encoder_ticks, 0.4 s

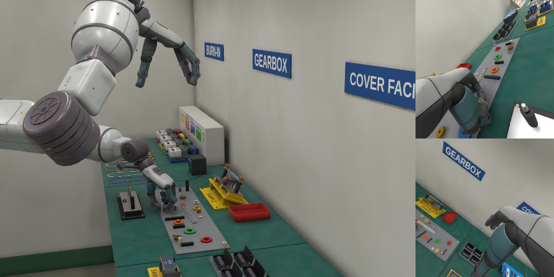R joints 112 59 -48 117 -104 105 -131, 630 -289 540, 0 0 -100, 100 0 0, 119, tips 21 -14 152, 30 130 154, 6 130 155. L joints 72 49 -66 103 62 -45 1, 711 128 12, 5 -6 -100, -66 74 -8, 0, tips 24 -42 132, 28 -70 135, 9 -54 87. Torso joints 474. Base. Camera 266 -1655 691, 32 92 -22, 94 -34 -2
3319,2725,1505,3379,868,3238,555,119,21,-14,152,30,130,154,6,130,155,2866,2607,1300,3218,2757,1533,2055,0,24,-42,132,28,-70,135,9,-54,87,474,0,0,2048

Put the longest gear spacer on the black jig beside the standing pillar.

3319,2725,1505,3380,868,3238,555,119,21,-14,152,30,130,154,6,130,155,2876,2620,1310,3245,2764,1513,2067,0,25,-47,131,28,-65,133,9,-54,81,474,0,0,2048
